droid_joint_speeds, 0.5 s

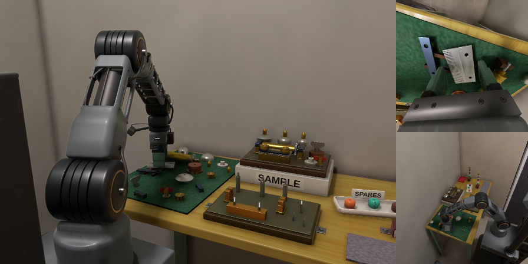R joints -20 34 92 0 54 83, 529 168 898, 0 0 -100, 90 44 0, 63. Torso joints 450. Base. Camera -324 -426 1261, 86 45 -25, 46 -89 -1

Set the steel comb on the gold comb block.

[0.00, 0.03, 0.01, 0.00, -0.04, 0.00, 0.52, 0.000, 0.000, 0.000, 0.000]
